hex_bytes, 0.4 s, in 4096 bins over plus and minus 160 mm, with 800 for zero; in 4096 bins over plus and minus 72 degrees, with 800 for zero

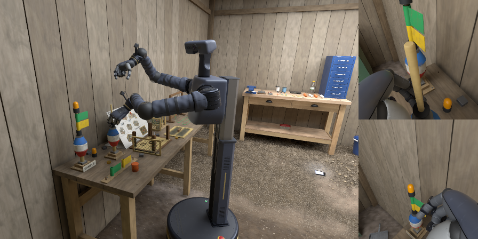R -341 133 1286, 4 76 -64, -100 0 -5, 33, tips 15 14 124, 15 79 125, 7 44 74, -10 40 66, -21 39 60. L -423 433 1310, -42 87 26, 54 0 84, 23, tips 15 -27 125, 24 -66 126, 7 -66 126, -10 -40 66, -21 -39 60. Base. Camera 1428, 1 29 96, 100 -2 0

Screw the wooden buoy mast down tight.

800800800800800800A848008008008008008008008008008008008008008008007F67F98087E4800831F3783167D7467EC8B57BA7EE8A27AD8017FF7DA8098007D9800800800
